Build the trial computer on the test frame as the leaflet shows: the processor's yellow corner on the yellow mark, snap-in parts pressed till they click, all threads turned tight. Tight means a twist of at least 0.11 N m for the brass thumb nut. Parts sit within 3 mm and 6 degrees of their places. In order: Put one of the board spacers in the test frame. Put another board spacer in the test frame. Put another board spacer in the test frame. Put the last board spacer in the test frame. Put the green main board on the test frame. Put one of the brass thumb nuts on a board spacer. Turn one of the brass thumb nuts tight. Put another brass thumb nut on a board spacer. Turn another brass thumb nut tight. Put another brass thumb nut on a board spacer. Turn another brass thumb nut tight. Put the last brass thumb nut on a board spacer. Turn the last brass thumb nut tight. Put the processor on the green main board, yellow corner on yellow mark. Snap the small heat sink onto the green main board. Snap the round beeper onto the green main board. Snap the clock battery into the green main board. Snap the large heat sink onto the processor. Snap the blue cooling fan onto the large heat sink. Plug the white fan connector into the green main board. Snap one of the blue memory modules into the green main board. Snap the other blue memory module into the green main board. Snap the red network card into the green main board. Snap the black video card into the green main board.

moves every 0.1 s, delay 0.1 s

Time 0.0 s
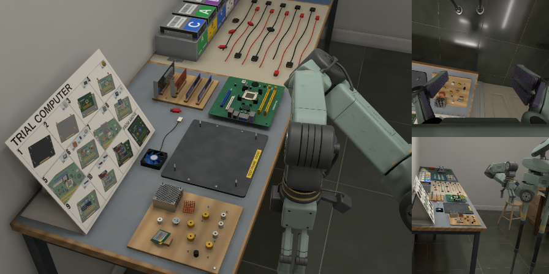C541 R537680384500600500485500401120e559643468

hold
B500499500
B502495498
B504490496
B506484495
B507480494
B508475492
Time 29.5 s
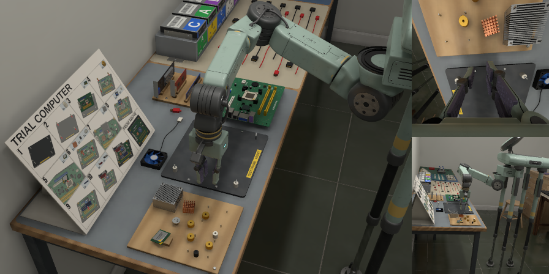C541 R500718461501600501409500540024e533653544

R506499444
R506499445
R505501449
R505503454
R503505467
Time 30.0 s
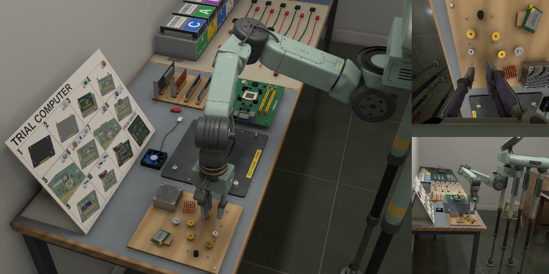C541 R502719433501600501409500540024e523653520

R502507479
R501506491
hold
hold
hold
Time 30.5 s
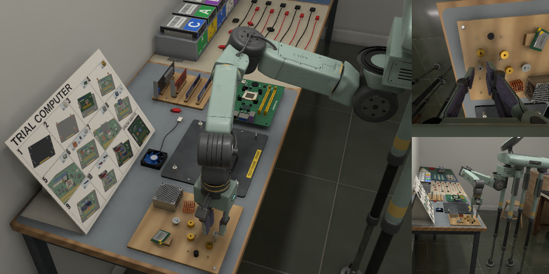C541 R503721427500600501409500540024e522654515

R500504500
R500509500499500500500
R500512500
R500511500499500501500
hold
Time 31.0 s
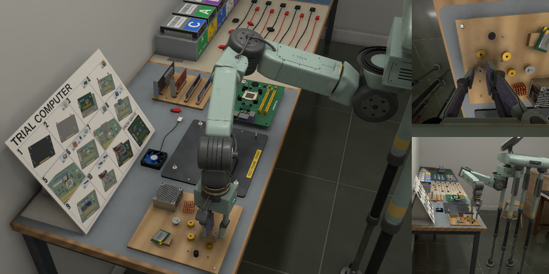C541 R503725427500600500408500540024e522656515

R500502500
hold
R500500500500500500484
hold
hold
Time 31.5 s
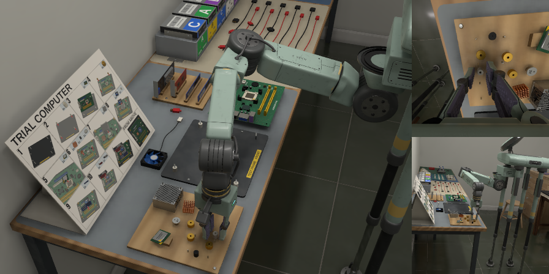C541 R503726427500600499408500540020e522656516

hold
hold
hold
hold
R500500500500500500497
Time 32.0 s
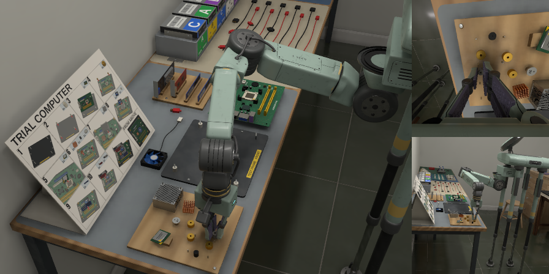C541 R503725427500600499408500540010e522656516

hold
hold
hold
hold
R500493500
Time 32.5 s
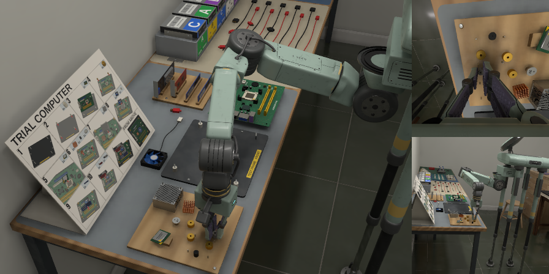C541 R503725427500600499408500540010e522656516

R500485501
R502478505
R504476512
R508483525
R512493537
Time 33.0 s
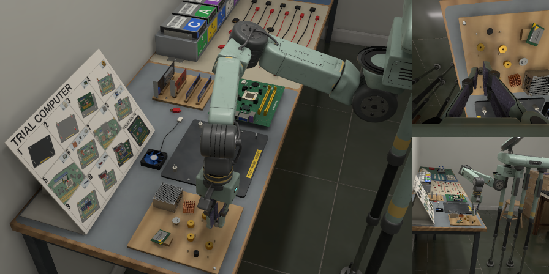C541 R505716432499600499408500540010e524651521

R515499546
R517500550
R518500552501500499500
R518500553
R518500553
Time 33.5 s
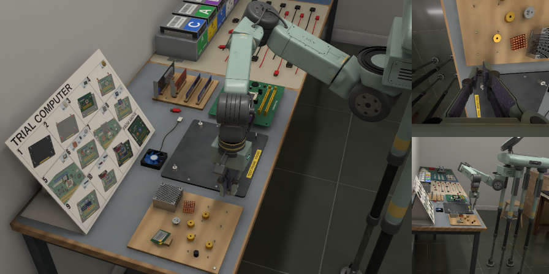C541 R514715458499600499408499540010e536649546

R518501553
R518500554e537508546
R517500553e540509543
R517501552
R517500552
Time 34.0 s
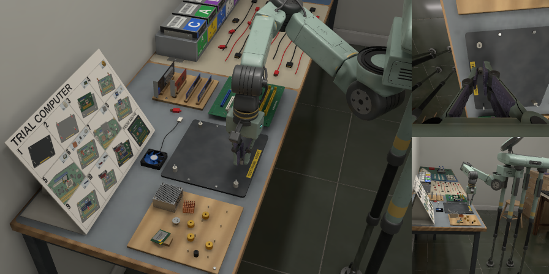C541 R524716486499600499408499540010e558652571

R517500551
R517500552
R517501549
R515503543
R510506532
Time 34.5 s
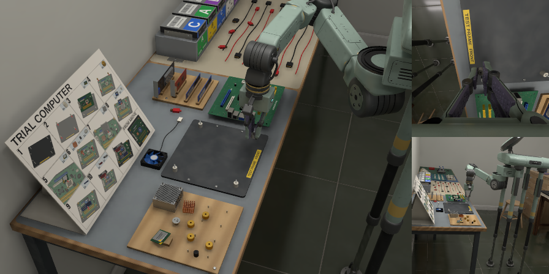C541 R533716512499600499408500540010e586658586

R506508520501500499500
R503505509
hold
R500500500
hold
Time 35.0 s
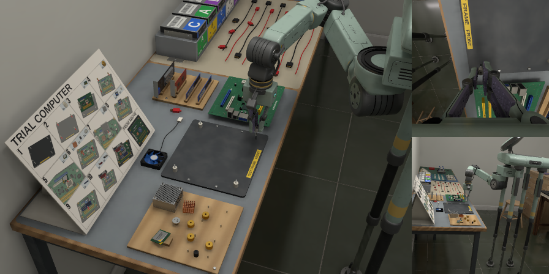C541 R535718517500600500408500540010e592660587

hold
hold
R499501500
R499502500
R499505500
R500508500
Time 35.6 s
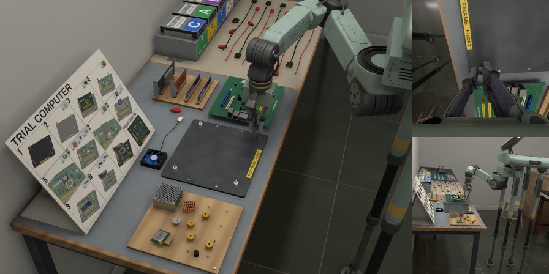C541 R534719517500600500408500540010e591661587

R500512500
R500516500
R500514500
R499511500
R500507500
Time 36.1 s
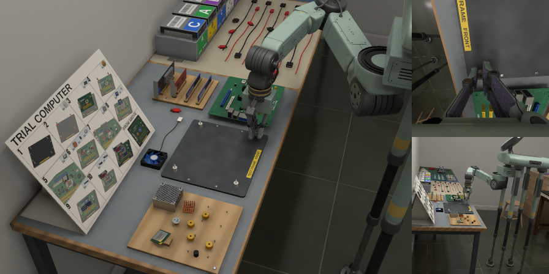C541 R534726517500600500408500540009e591664588

hold
hold
hold
R499499500500500500512
R499500500
hold
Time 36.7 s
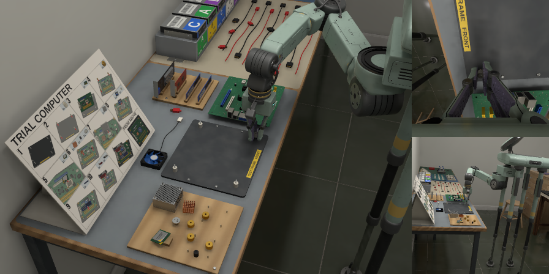C541 R534726517500600500409500540013e591664588

hold
hold
hold
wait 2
R500491500
R501482502500500500519
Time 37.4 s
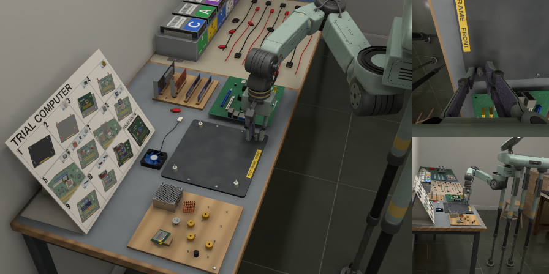C541 R534725517500600500408500540021e591663588

R503473510500499500500
R506471521
R510478537499498500500
R513490549499497499500
R514498554500496499500
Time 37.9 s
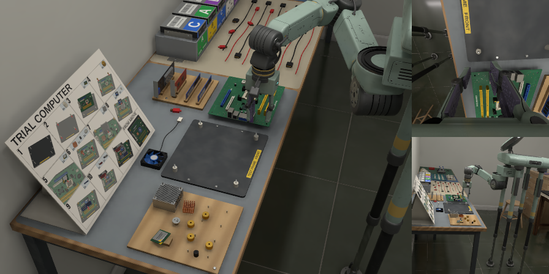C541 R538714532500600499407500537040e607663589

R513501550500496500500
R510506538500497500500
R507511525e519514499
R503514512e508512500
R501513503
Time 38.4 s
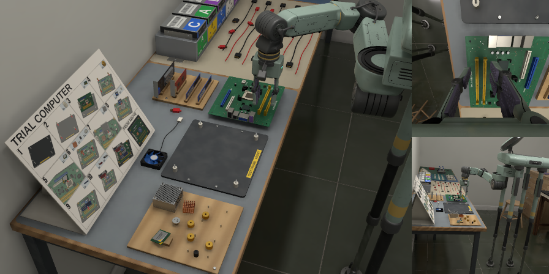C541 R543717549500600499406500534040e623671589

R500508500
hold
hold
hold
R500505500
R500510500501500500500
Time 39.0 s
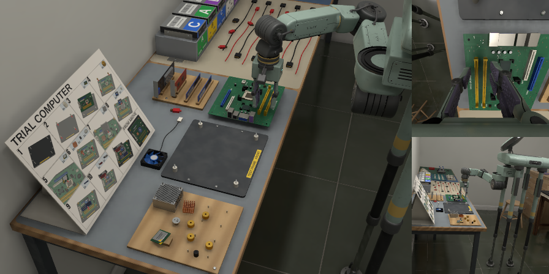C541 R543720549500600499406500534041e623672589

R500512501
R500510501
R500506500
hold
hold
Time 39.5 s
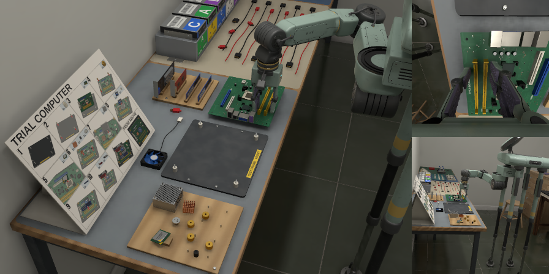C541 R543724549500600500406500534041e623674589

R500500500500500500477
hold
hold
hold
hold
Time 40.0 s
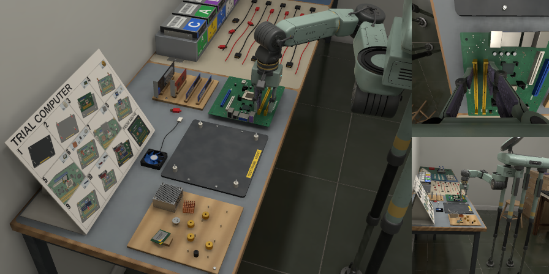C541 R543724549500600500406500534028e623674589

hold
hold
hold
hold
hold
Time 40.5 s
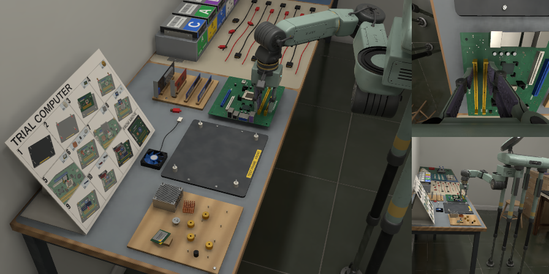C541 R543724549500600500406500534028e623674589

R500493500
R500487499
R498481495
R495480489
R490486477
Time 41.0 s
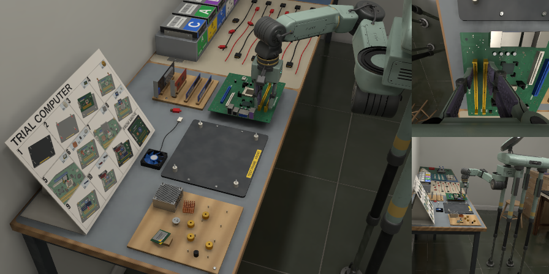C541 R542718547501600500406501534028e620670589

R486494467
R483499458
R481499453
R480499450
R480499451
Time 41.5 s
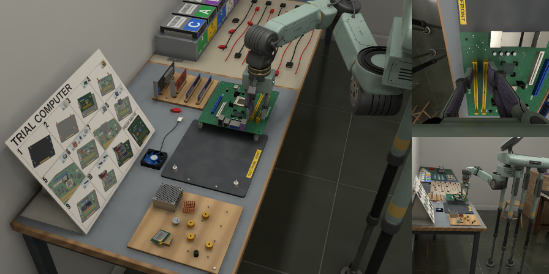C541 R533717525501600500406501534028e596663589

R480499452
R480499451
R480499451
R481499452
R482500455e453495472
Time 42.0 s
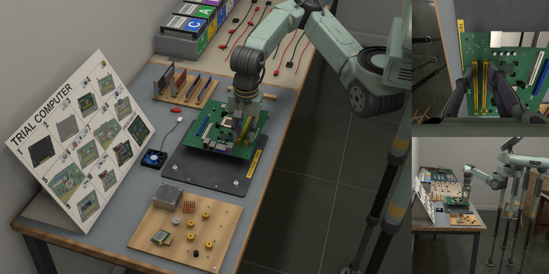C541 R522717499501600500406501534028e566657578

R485501462
R488504472
R492506483
R496504493500500502500
R499501498
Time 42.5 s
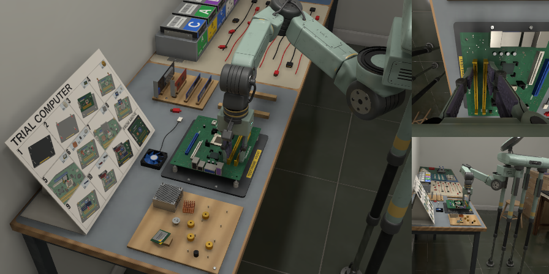C541 R517719486501600500406501534028e553657569

hold
hold
R501500500501500500500
R501501500502500500500
R500504500
R500507500
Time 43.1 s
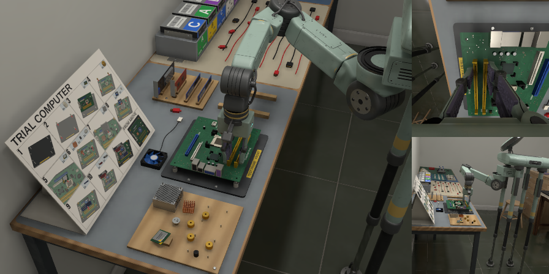C541 R517720486501600501406500534028e553657569

R500509500
R500508500
R500505500
hold
hold
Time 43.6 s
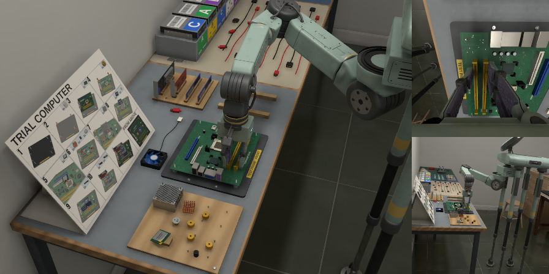C541 R517723486500600500406500534028e552658569

R500501500501500500510
R500500500501500500509
hold
hold
hold
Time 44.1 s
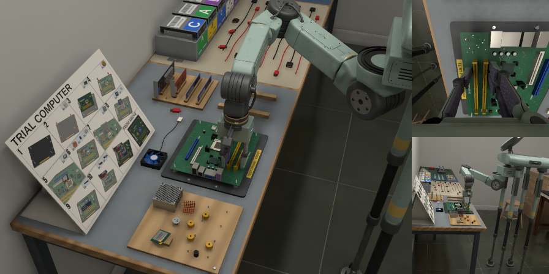C541 R517723486500600501406500534037e552658569

hold
hold
R500493500
R500485500
R500477500
R499474499500500500492
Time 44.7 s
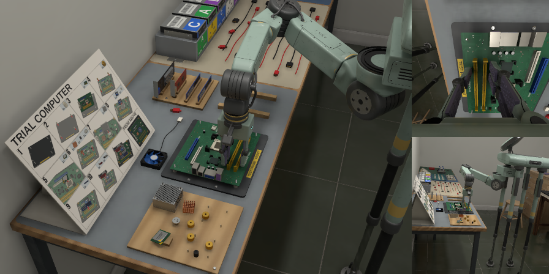C541 R517719486500600501406500534037e553655568

R496481491
R492492482500501500500
R487498469500503500500
R483500460500504500500
R480500453500504500500
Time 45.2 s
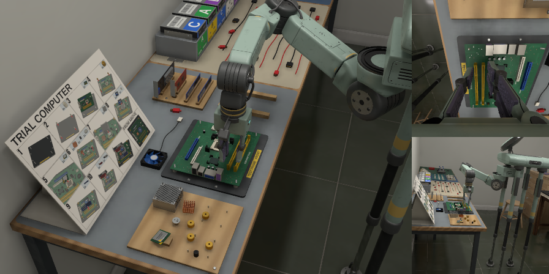C541 R512713476500600501407500536029e544652558

R479501451500504501500
R478502450499505501500
R478504450499505501500
R481512455499504501500
R485518464499503501500
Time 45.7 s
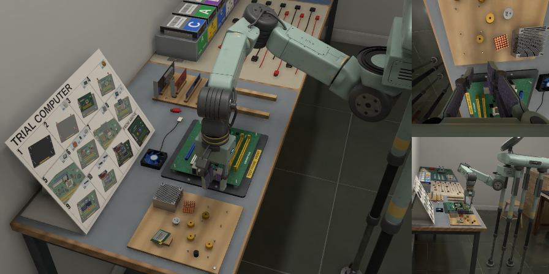C541 R501714451500600501410500544029e528652534

R490518476
R494513487
R498508495500501500500
hold
hold
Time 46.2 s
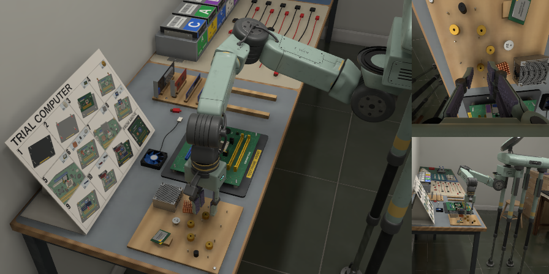C541 R497721442500600501411500546029e525655527

hold
R499504500
R499509500499500501500
R500512500
R500511500
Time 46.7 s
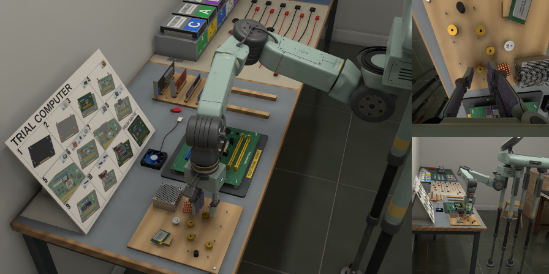C541 R497723442500600500411500546029e525656528

R500507500
hold
hold
R500500500500500500471
hold
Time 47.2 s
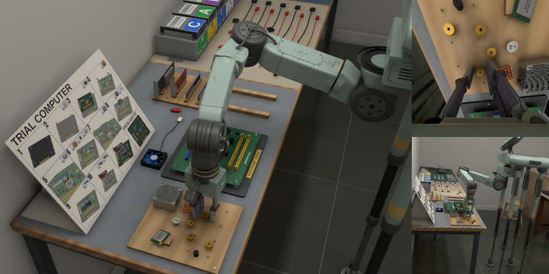C541 R497726442499600500411500546029e524657528

hold
hold
hold
hold
hold
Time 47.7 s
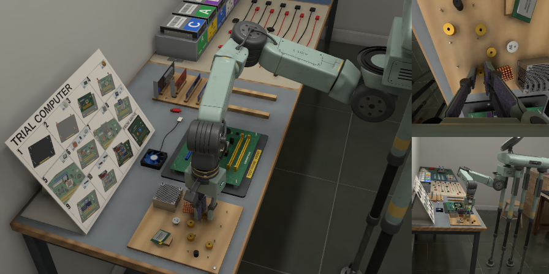C541 R497726442499600500411500546016e524657528

hold
hold
hold
R500491500
R501481501500499500500
